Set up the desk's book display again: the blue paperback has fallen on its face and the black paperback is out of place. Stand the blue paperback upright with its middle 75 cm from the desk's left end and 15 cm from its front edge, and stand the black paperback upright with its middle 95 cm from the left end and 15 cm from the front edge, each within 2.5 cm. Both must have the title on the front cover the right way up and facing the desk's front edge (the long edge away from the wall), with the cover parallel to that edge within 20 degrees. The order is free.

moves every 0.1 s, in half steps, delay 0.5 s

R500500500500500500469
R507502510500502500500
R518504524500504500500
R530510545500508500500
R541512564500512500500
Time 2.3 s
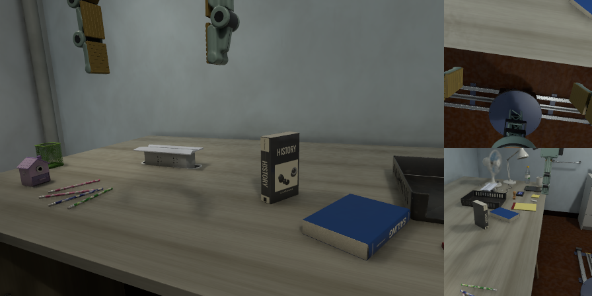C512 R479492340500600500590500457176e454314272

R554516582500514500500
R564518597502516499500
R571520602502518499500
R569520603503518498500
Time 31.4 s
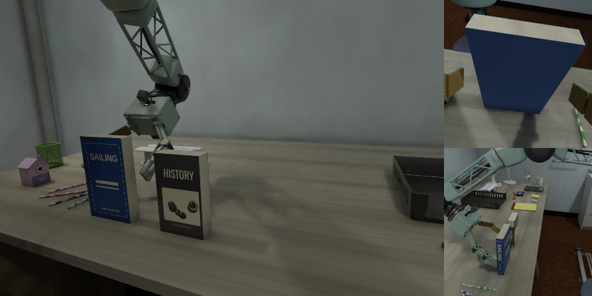C512 R435545408466559427410500543174e451437367

R496410491
R495406489
R496408491
R497418492
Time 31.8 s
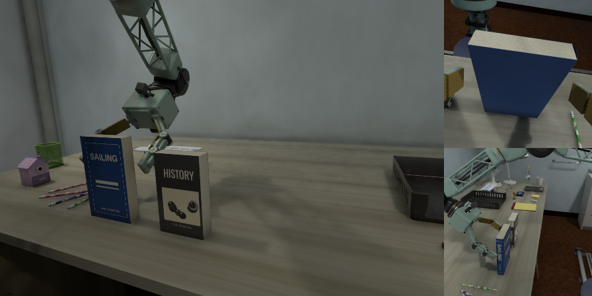C512 R435537407465559427410500543174e451428365

R498434494
R496452495
R498466497
R499484498
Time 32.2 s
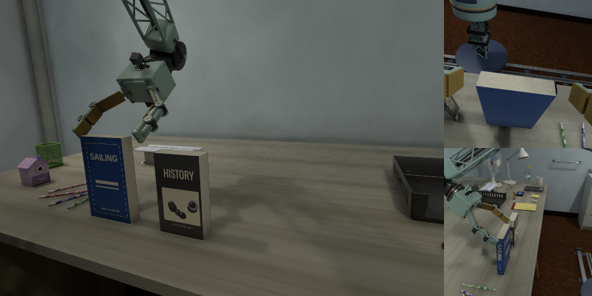C512 R433517405466560428410500543174e450411361

hold
hold
hold
hold
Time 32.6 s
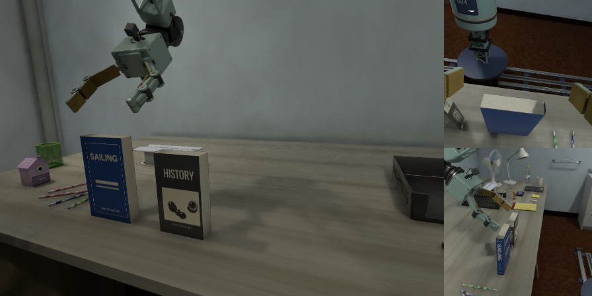C512 R433504403466560428410500543174e449403358

hold
hold
hold
hold
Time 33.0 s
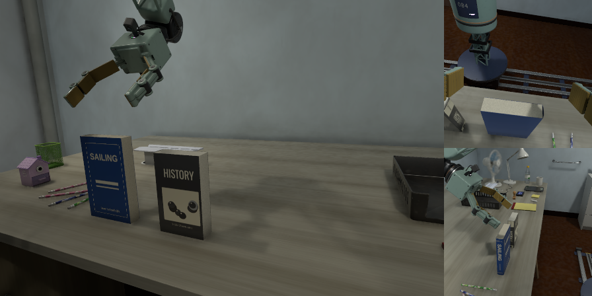C512 R433503403466560427410500543174e449403358

hold
hold
hold
hold
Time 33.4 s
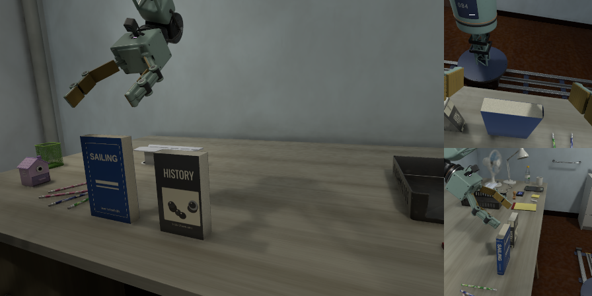C512 R433503403466559427410500543174e449404358

hold
hold
hold
hold
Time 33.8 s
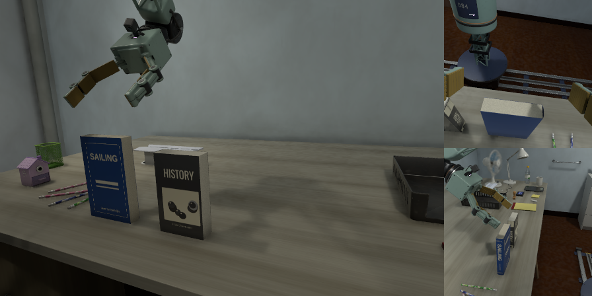C512 R433503403466559427410500543174e449404358

done
